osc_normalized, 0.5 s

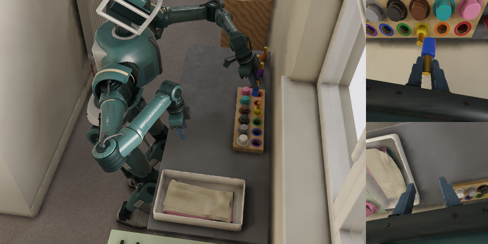R 303 -263 202, 21 2 -98, -9 100 0, 46. L 552 82 166, 45 -10 -89, 23 97 2, 16. Base. Camera 491 -1268 1399, -12 65 -75, 98 19 0

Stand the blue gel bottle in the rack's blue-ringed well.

[0.000, 0.000, 0.000, 0.000, 0.000, 0.000, 0.16, 0.072, -0.361, 0.001, 0.001, 0.006, -0.128, 1.00, 0.000, 0.000, 0.000]
